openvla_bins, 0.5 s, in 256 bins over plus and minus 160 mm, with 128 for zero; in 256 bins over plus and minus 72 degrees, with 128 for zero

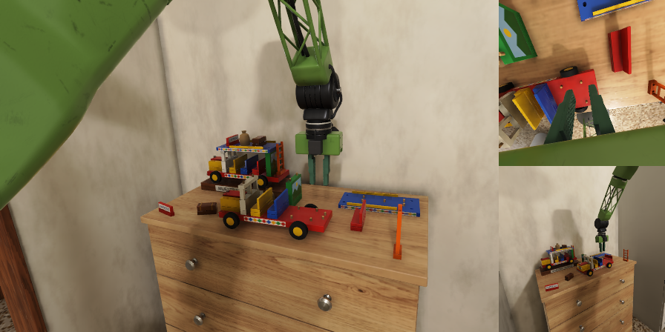R 186 49 810, 7 96 27, 90 5 -43, 24. Base. Camera 391, -8 -96 -27

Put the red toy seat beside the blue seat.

205 151 120 128 128 128 59 128 128 128
